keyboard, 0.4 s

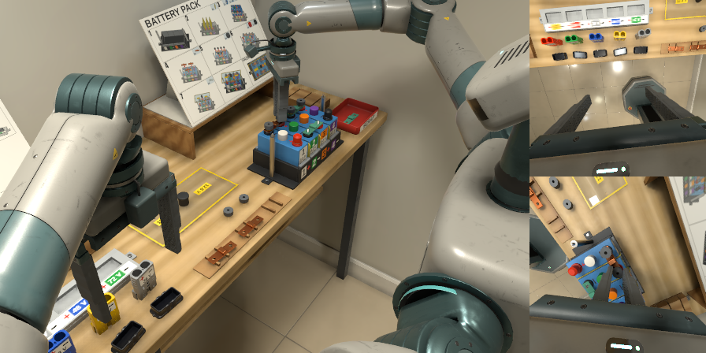R 44 670 1123, 0 100 0, -28 0 96, 24. L -169 511 431, 0 100 0, 53 0 85, 128. Base. Camera 803, 0 62 79, 100 0 0

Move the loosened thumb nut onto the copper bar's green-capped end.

R> r2 q9 z15
